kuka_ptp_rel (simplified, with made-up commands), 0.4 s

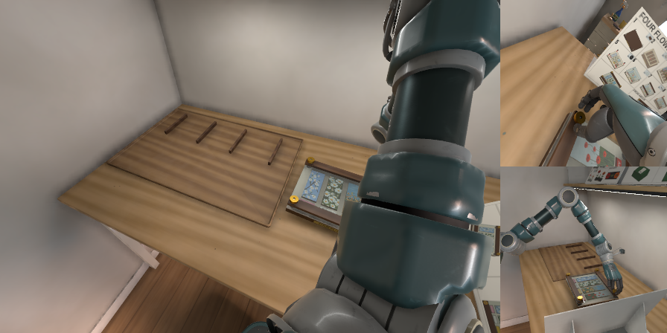R joints -34 138 -60 100 132 -34 126, 136 -655 68, 0 -1 -100, -88 -48 0, 31, tips 14 24 124, 24 70 125, 6 70 125, -10 40 66, -21 39 60. Torso joints 635. Base. Head -38 46. Camera 115 -56 557, 55 -42 -72, -61 -79 0

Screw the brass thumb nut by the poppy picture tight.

PTP_REL {A1 -13.58, A2 7.47, A3 -6.97, A4 9.09, A5 -14.14, A6 34.01, A7 -2.41}
